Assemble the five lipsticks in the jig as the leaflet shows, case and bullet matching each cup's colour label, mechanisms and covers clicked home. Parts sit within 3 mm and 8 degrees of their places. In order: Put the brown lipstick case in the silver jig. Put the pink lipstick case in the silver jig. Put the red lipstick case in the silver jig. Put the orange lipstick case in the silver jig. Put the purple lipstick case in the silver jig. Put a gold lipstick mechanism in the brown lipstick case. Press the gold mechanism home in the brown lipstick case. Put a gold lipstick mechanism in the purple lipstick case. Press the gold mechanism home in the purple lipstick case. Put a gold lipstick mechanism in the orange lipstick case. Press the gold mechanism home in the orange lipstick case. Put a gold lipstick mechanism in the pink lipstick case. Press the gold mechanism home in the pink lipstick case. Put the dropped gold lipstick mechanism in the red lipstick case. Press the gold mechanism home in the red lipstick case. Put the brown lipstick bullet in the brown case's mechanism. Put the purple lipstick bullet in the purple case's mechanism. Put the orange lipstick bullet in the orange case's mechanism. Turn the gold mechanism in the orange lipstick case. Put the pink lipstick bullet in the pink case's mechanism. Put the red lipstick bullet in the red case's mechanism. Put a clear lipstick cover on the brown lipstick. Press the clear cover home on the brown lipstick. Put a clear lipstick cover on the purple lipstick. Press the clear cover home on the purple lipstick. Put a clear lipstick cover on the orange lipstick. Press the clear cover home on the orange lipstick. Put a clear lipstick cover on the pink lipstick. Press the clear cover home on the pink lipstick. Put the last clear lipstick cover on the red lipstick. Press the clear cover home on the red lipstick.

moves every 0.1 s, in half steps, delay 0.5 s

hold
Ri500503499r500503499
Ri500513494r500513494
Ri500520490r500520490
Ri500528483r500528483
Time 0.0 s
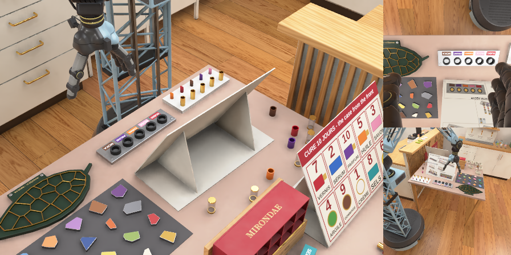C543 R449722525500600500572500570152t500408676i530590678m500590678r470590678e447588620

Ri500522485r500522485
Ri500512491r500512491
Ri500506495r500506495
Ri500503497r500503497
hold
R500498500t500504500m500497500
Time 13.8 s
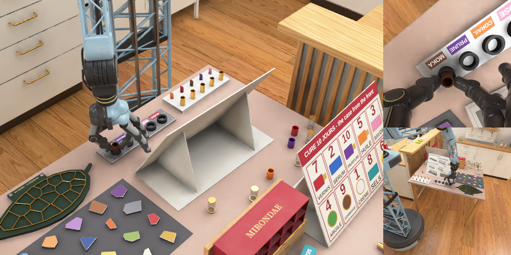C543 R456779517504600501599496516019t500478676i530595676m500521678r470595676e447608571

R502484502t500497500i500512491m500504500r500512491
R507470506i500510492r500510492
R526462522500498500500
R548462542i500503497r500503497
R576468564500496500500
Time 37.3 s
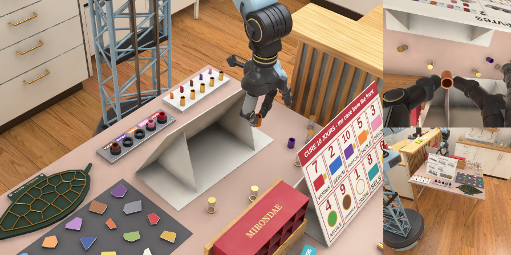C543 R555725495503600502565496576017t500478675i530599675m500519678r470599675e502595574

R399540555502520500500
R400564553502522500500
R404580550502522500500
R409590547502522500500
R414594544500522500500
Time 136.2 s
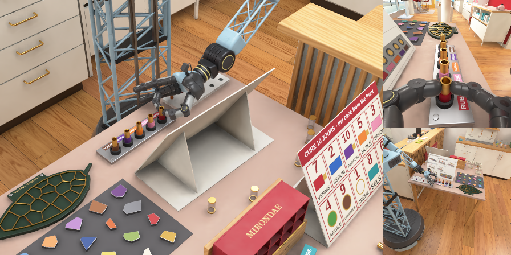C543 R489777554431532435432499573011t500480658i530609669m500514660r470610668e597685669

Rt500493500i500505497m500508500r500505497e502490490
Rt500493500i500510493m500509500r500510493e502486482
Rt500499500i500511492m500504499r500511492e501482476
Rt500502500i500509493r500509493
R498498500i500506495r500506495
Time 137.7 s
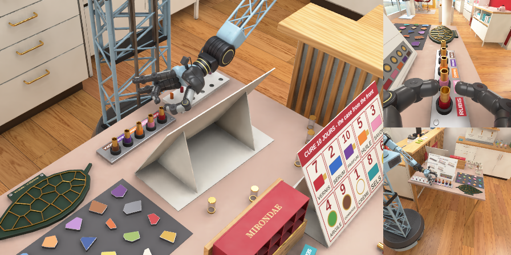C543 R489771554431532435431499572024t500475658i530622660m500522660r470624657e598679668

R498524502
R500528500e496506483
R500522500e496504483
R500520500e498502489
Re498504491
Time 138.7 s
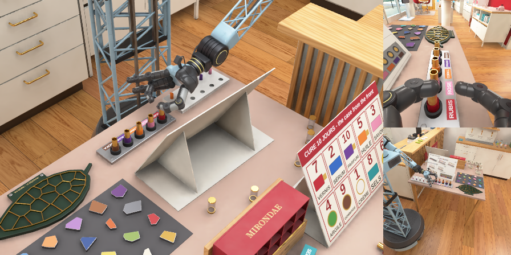C543 R483773557431531434431502573023t500476657i530622659m500522660r470624657e597685671

R500444498
R500436500
R498442502t500501499
R498460500
R500482500
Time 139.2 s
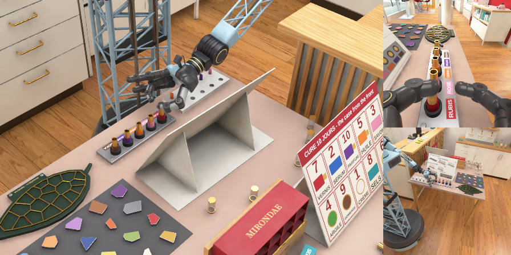C543 R484772557432532435431501572023t500475658i530622659m500522660r470624657e597685673

hold
hold
hold
Rt500497504m500503504
Rt500482515m500519514
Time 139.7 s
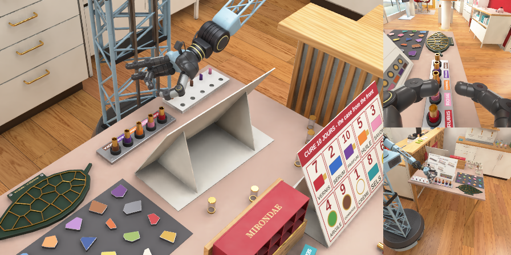C543 R484759557431532435431499572023t500476658i530622659m500522660r470624657e599678675

Rt500457521m500544520
Rt500441514m500558513
Rm500543504
Rm500527497
Rt500485497
Rt500492498
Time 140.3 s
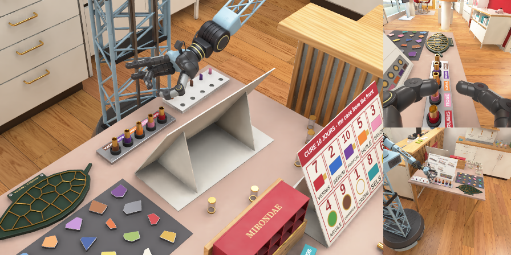C543 R484758557431532435431499573033t500471663i530622659m500528666r470624657e599678675

hold
hold
Re502492492
Re504482484
Re503478478
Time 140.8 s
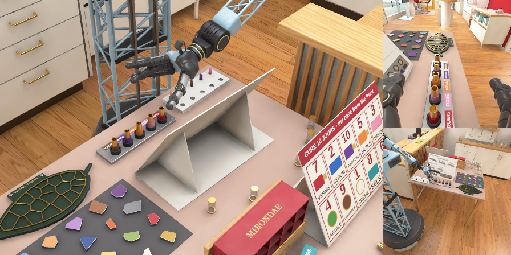C543 R484758557431532435431499573152t500412677i530622659m500588678r470624657e599678675

Re502476474
Re502474472
Re501470467
Re500466463
Re501462461
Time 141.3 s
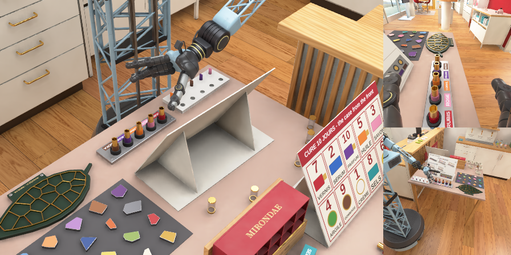C543 R484758557431532435431499572152t500407676i530622659m500590678r470624657e600676674

Re498462456
Re494462452
Re494458452
Re491460449
Re490456446
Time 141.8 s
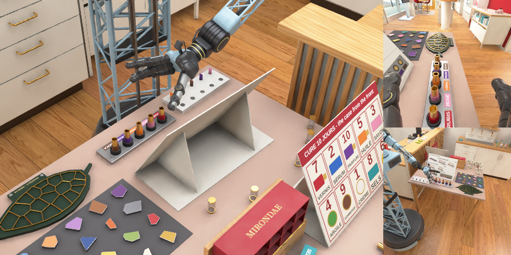C543 R484759557431532435431499572152t500407676i530622659m500590678r470624657e600669666

Re488456446
Re485460447
Re482462445
Re482464445
hold
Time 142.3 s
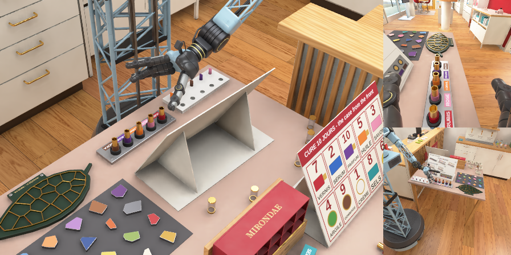C543 R484759557431532435431499572152t500407676i530622659m500590678r470625657e599658654

Re474464443
Re468454431
Re463456428
Re468470443
Re469470448
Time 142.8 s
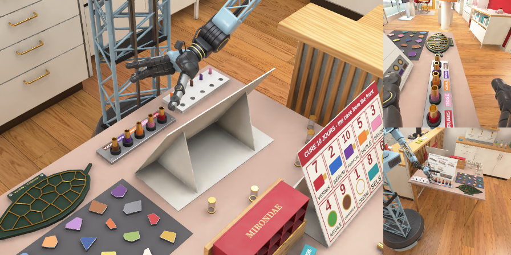C543 R484759557431532435431499572152t500407676i530622659m500590678r470625657e595648640

Re467470447
Re461472444
Re461474446
R498500500e458480448
Re458478450
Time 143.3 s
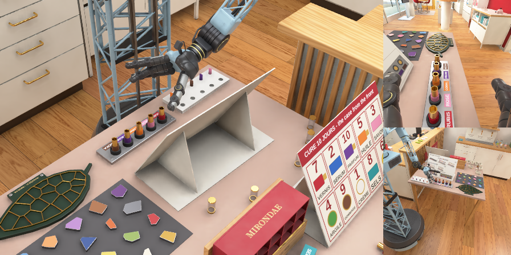C543 R484759557431532435431499573152t500407676i530622659m500590678r470625657e588638626

Re456480449
Re456482451
Re455484453
Re455486455
Re451488454
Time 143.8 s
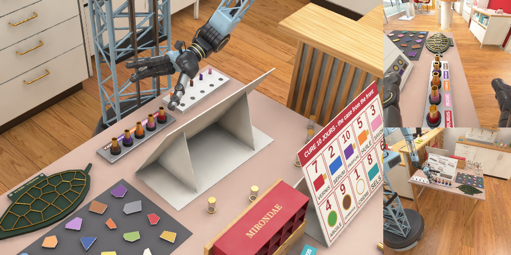C543 R484759557431532435431499573152t500407676i530622659m500590678r470625657e579631613

Re449488454
Re448490456
Re448492458
Re444496457
Re446496459
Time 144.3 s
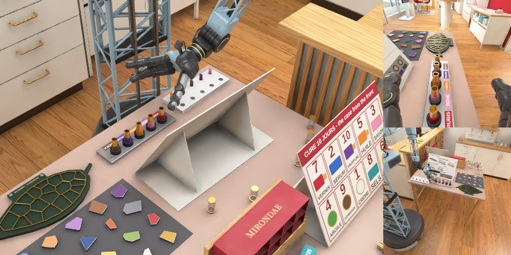C543 R484759557431532435431499573152t500407676i530623659m500590678r470625657e567626600

Re445498461
Ri500502498m500499500e445500463
R501496504500492498500t500504500m500496500e459496474
R502490509503482497500t500507500m500492500
R507490516508468494500t500510500m500491500
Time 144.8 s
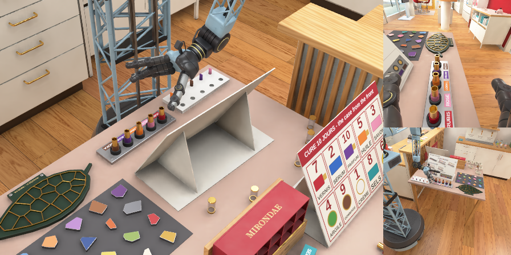C543 R484759557431532435431499573152t500407676i530623659m500590678r470625657e554623589

R511496523512452490500t500510499m500490500
R512502527516444491500t500509499m500490500
R512506529520442492500t500508500m500489500
R514508528520442492500t500507500m500489500
R514508528522442495500t500507500m500489500
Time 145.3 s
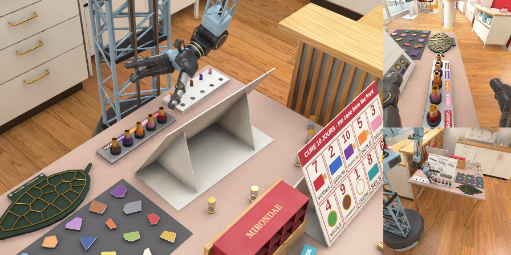C543 R484758557435534432427500569151t500411677i530622660m500585678r470625657e543622582

R513506525521442497500t500507500m500489500
R513504525523442499500t500507500m500489500
R513504525524440501500t500508500m500489500
R515502526524440503500t500509500m500489500e502506500
R515500526523438507500t500509500m500488500e513504507
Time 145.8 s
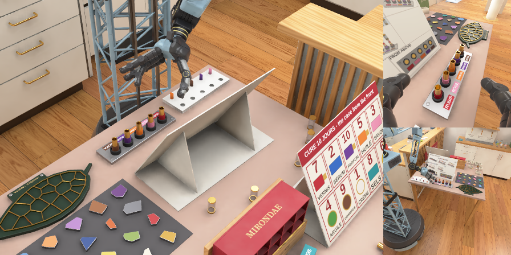C543 R488759563473548417404498529121t500424676i530621660m500569678r470625657e545623583

R517500526524436510500t500509500m500488500e520498513
R519500527526434514500t500509500m500488500e528492521
R519500527525430518500t500509500m500488500e537488527
R522500530522428521500t500509500m500488500e551492538
R522502530519430525500t500509500m500488500e561494549
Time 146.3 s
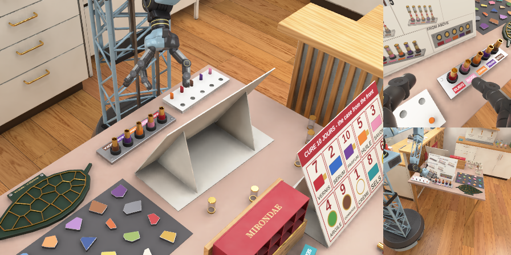C543 R493760570515565425402498479094t500435676i530621660m500552678r470625657e544625581

R524504530517430526500t500510500m500489500e573500559
R526502528514430528500t500511500m500495500e580504571
R526502530510428529500t500512500m500496500e586508581
R528502531506428530500t500512500e588510592
R529502533501430531500t500513500e591516607
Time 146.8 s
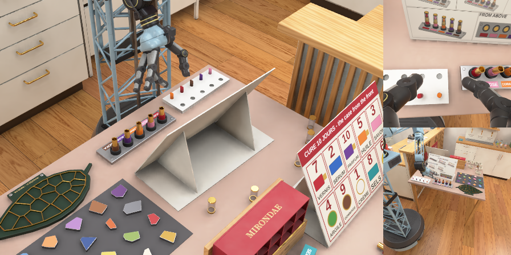C543 R498760579541581458431497427064t500447676i530621660m500534678r470625657e552624587

R529502533497430530500t500513499e591520617
R529502535494430527500t500503499i500502498m500496499r500499501e585522622
R527500535492432527500t500502500i500503497m500500499r500501500e578522628
R527500535490434524500t500503500m500501500e569530632
R527502537487436522500t500504499i500503497m500497499r500499501e560534634
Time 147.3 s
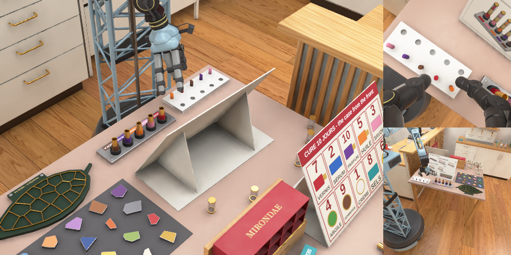C543 R504761588534594492488496401039t500462677i530621660m500524678r470625657e572626605

R520506531488446518500t500507498i500499500m500492498r500495505e545538617
R514508522491462512500t500502500i500504496m500501500r500500499
R506508510494478507500i500503497m500504501
R503506505i500504497r500503497
hold
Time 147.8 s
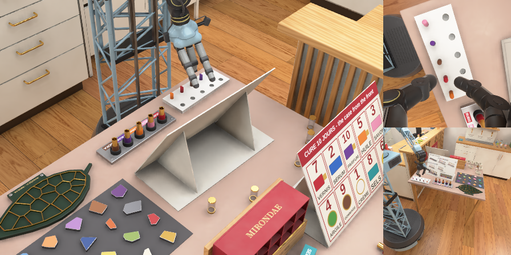C543 R511761597512599501548495413028t500471676i530621661m500523678r470626656e592631636

R500500500
Ri500505496
Ri500505496e493480484
Re486446464
Re475426447
